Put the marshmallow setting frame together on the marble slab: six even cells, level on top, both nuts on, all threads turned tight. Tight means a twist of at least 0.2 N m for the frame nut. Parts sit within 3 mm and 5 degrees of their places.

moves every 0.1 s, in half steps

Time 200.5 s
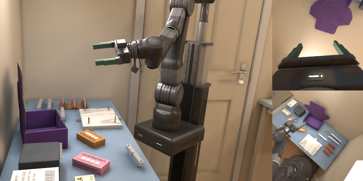C516 R464543508403516482523537410110e555488589

hold
B500505500
B500518500
B500534500
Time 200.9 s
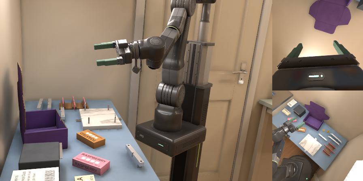C516 R467543505403516482523537410110e557488587

B500546500
B500550500
B500547501
B501538501
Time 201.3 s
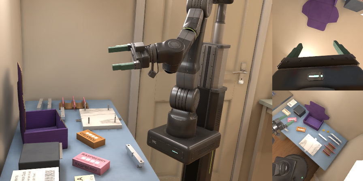C516 R483543489403515482523537410110e571488572

B501524500
hold
hold
hold
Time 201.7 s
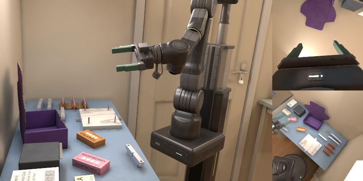C516 R484543487403516482523537410110e576488568

hold
hold
hold
hold
R492496501496504499460
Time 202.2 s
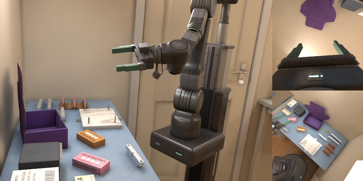C516 R485543487403515482523537410110e575488568

R483492503488508498460
R469486505478514496460
R456482509470520495500
R443478513462526496460
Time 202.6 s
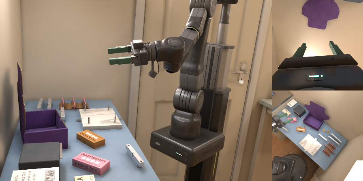C516 R478540488402516489514523404072e574488564

R439474516456530497466
R436476520456532499500
R438478522455532501500
R439480525455532501500
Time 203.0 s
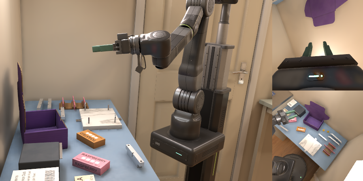C516 R464535492402516507491489401038e568488556

R441482527455532503500
R441486527455530505500
R443488529455530505500
R444488533455532505500
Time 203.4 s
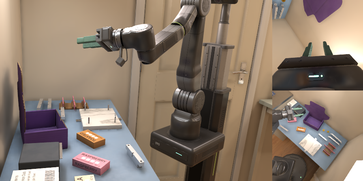C516 R451532498405520524470456415038e562488548

R446490534456534507500
R448494534458532509500
R449496536458532511500
R451498539458534511500
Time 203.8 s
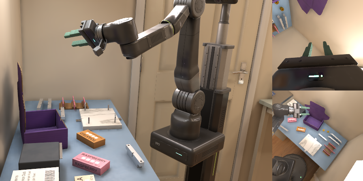C516 R439531506411524540456430444038e554490542

R451500539458534511500
R453502539459534514500
R457504542459534516500
R459506542459534516500
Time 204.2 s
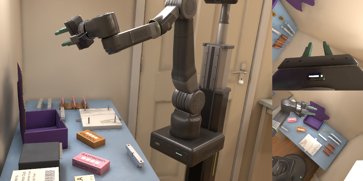C516 R428531514421531553454413482038e545493537

R458506544461534516500
R459510542463534516500
R461512542463534518500
R462512545462536520500
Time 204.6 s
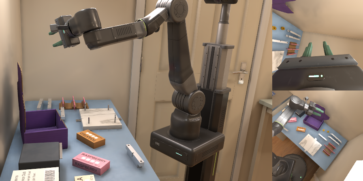C516 R419534524431539562466408520038e536496534

R466514547465538519500
R466518545465536519500
R466518545464536521500
R468518547466538521500
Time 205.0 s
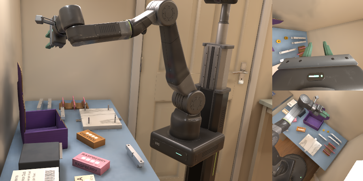C516 R411538534444547568490415551038e526500532

R470520546468538521500
R470524546468538521500
R472524548468540521500
R474524548470540521500
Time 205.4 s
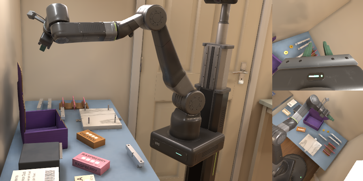C516 R403543544456556570521431569038e515506532

R474526546470540523500
R474526546470540523500
R476528547472542522500
R478528547472542522500
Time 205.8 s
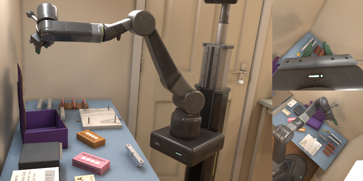C516 R397550555468566568553453570038e505512535

R478530547474542522500
R480530549474542522500
R480532549474544520500
R482532550476544520500
